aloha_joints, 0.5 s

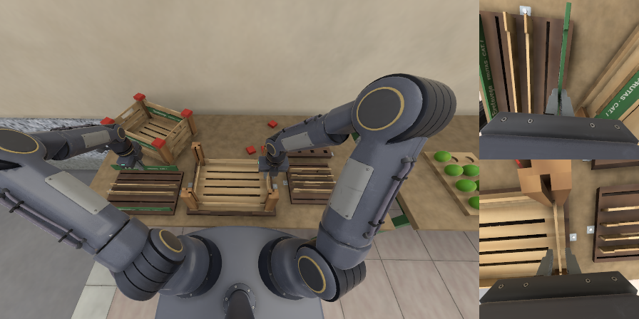R joints -19 36 -7 117 -28 35 37, 393 -122 99, 0 0 -100, 1 -100 0, 24. L joints 45 37 19 89 -38 51 -98, 446 465 76, 0 0 -100, 100 0 0, 5. Torso joints 535. Base. Camera 44 3 746, 56 1 -83, 1 -100 0
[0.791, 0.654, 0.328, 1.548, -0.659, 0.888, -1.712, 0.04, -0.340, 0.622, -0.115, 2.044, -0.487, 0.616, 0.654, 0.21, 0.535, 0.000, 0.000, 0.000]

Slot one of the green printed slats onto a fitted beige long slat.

[0.683, 0.475, 0.383, 1.590, -0.589, 1.059, -1.638, 0.00, -0.200, 0.504, -0.036, 2.070, -0.523, 0.701, 0.283, 0.21, 0.535, 0.000, 0.000, 0.000]
